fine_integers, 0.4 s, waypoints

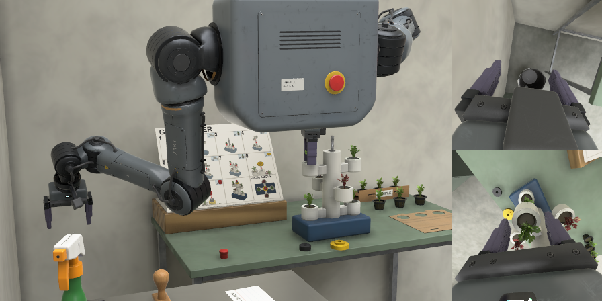R 482 -292 256, 0 0 -100, 95 -33 0, 66. L 448 460 151, 43 0 -90, 0 -100 0, 94. Base. Camera -1157 541 624, 93 -31 -18, -32 -95 -2
48194,-29217,25630,-25559,-18214,18,6561,44784,45977,15087,-30617,-24,-6979,9400,0,0,0

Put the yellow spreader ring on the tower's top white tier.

47293,-28684,30380,-25194,-18877,139,6636,44781,45981,15089,-30617,-25,-6979,9400,-25,11,1
